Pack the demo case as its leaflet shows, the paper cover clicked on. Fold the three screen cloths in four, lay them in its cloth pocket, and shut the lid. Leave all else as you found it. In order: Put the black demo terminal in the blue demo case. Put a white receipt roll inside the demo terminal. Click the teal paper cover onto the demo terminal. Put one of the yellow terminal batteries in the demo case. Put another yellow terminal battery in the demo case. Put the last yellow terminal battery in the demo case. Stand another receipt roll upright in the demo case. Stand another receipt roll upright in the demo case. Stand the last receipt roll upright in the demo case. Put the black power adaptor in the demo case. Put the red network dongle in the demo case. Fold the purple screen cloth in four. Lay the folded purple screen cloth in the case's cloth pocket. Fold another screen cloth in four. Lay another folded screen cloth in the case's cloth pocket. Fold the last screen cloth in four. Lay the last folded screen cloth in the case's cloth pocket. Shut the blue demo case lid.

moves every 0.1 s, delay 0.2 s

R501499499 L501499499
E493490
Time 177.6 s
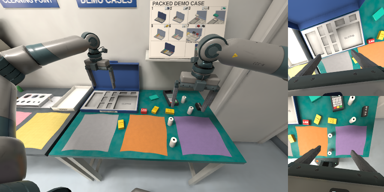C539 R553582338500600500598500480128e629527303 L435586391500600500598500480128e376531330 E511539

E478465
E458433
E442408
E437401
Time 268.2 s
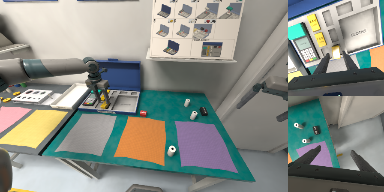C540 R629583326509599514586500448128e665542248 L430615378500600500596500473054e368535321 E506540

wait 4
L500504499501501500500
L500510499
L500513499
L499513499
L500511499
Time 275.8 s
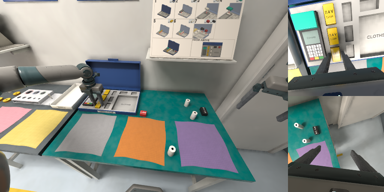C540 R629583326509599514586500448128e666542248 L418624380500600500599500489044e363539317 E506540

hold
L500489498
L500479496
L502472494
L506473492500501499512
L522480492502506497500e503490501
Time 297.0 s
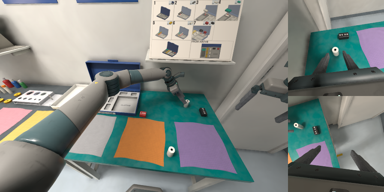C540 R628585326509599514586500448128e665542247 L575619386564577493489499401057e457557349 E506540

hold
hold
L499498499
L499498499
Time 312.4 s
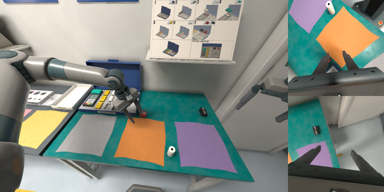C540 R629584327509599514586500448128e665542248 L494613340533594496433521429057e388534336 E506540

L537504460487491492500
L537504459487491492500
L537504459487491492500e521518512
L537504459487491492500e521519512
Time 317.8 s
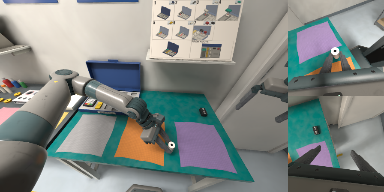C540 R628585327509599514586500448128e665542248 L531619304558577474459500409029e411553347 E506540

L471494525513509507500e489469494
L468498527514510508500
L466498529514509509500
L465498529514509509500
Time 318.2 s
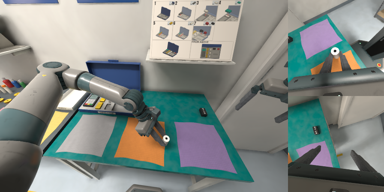C540 R628584326509599514586500448128e665542248 L523615312552583479452508413029e406541345 E506540

L465498530514509509500
L465498530515510509500
L466498531515510508500e487482492
L466498530515510508500e487481491
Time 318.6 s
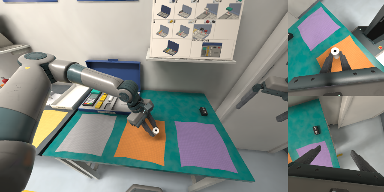C540 R629583327509599514586500448128e665542248 L511614323541591489440517422029e400534342 E506540

L466498530514509508500
L465498530514509509500
L466498529514509509500
L466498529515509509500
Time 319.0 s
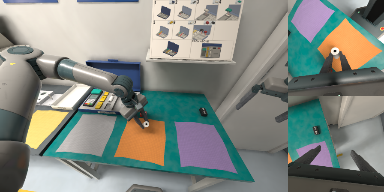C540 R629584326509599514586500448128e665542248 L499614335531595501429524434029e395529338 E506540

L466498527515509508500
L467498526515510508500
L467498525514510508500
L467499524514509509500e487494491
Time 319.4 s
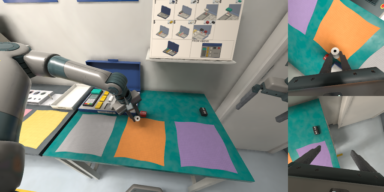C540 R629584327509599514586500448128e665542248 L485613346521596518418527449029e389526334 E506540

L467498523514509508500e485495489
L467498522515509508500e485498489
L467499521515509508500e483501488
L468499520515509508500
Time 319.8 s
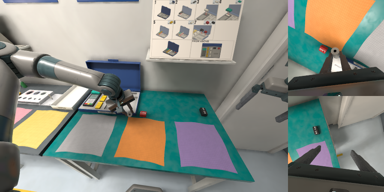C540 R629584327509599514586500448128e665542248 L475613354515594531411526462029e383525330 E506540

L468499519514509509500
L468499518514509509500
L469499518514510508500
L469499518514510508500
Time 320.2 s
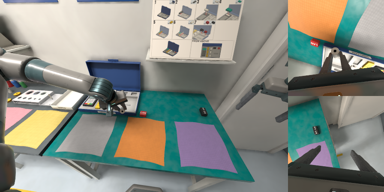C540 R629584327509599514586500448128e665542248 L463613362510588546405522478029e376526325 E506540

L469499519515509508500
L469499519515509508500
L469499518515509508500
L470498518514510508500e473524476
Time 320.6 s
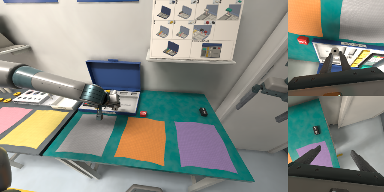C540 R629584327509599514586500448128e666542248 L452613369508580560401514493029e367530319 E506540

L472499517514510508500e473527475
L474500516514509507500e475528475
L478504512510506505500e480525479
L483507509e486518485
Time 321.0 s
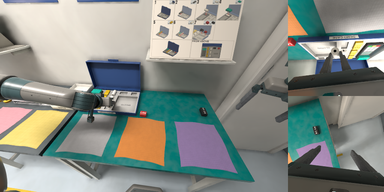C540 R629584327509599514586500448128e666542248 L442613376508569572400504507029e357539310 E506540

L487509507e494512492
L491510507e497509496
L492512506e498507498
L492511505
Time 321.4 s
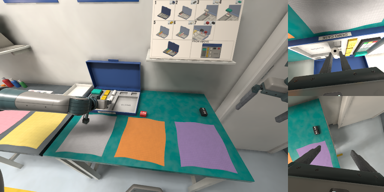C540 R629584327509599514586500448128e666542248 L436616380509564576401500511029e353544306 E506540

L494507503
hold
hold
hold
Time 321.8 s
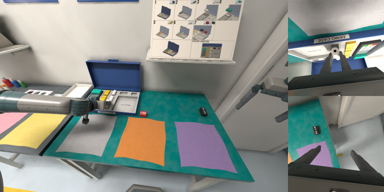C540 R629584327509599514586500448128e666542248 L434620382509564576401500511029e353546305 E506540

hold
hold
L501499499
L501499500
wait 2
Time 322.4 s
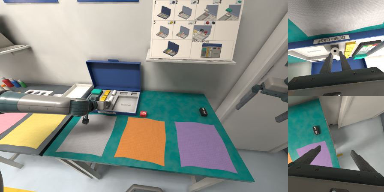C540 R629584327509599514586500448128e666542248 L434620382509564576401500511029e353546305 E506540

hold
L500498499
hold
L500499499
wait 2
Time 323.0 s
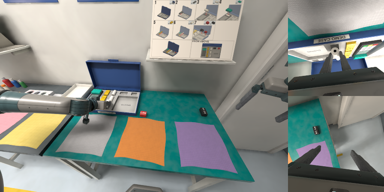C540 R629584327509599514586500448128e666542248 L434620382509564576401500511029e353546305 E506540

L499501498
L499503497
L499504497
L499504498
L499503499
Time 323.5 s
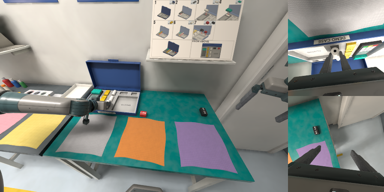C540 R629584327509599514586500448128e666542248 L434621381509564576401500511029e353547305 E506540

L500503500
L500503500
L500504499
hold
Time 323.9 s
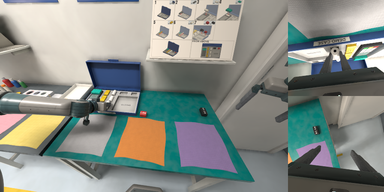C540 R629584327509599514586500448128e666542248 L434622382509564576401500511029e353547305 E506540

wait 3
L500499500500500500510
hold
hold
L499499499
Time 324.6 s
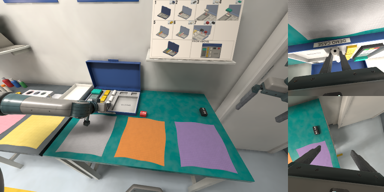C540 R629584327509599514586500448128e666542248 L434623382509565576401500511029e353548306 E506540

hold
hold
hold
L500499499
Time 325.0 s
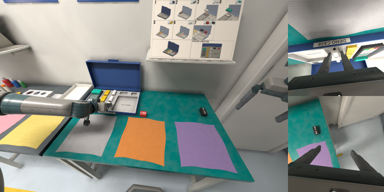C540 R629584327509599514586500448128e666542248 L434623382509565576401500511039e353548306 E506540

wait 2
L499492496
L499485493
L499481491
L500481491
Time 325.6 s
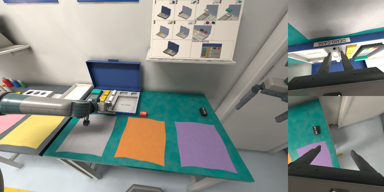C540 R629584327509599514586500448128e666542248 L434621381509564576401500511039e352547304 E506540

L501482492
L504484492500499500540
L511488493496495497540
L518492493492491493532
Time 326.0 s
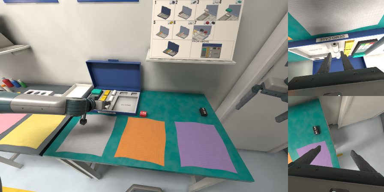C540 R629584327509599514586500448128e666542248 L434615378509565576401500511050e351544303 E506540

L525497493488489491500e524484530
L529499493487488491500e527484533
L530500494487488491500e530485533
L531500493488488491500
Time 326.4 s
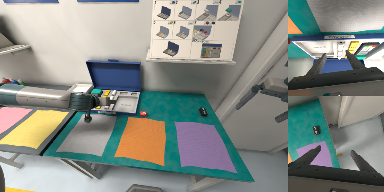C540 R629584327509599514586500448128e666542248 L442613375506573568401511498082e359540312 E506540

L530500493488488490500
L531500493488488490500
L531500493487487490500
L531500493487488491500
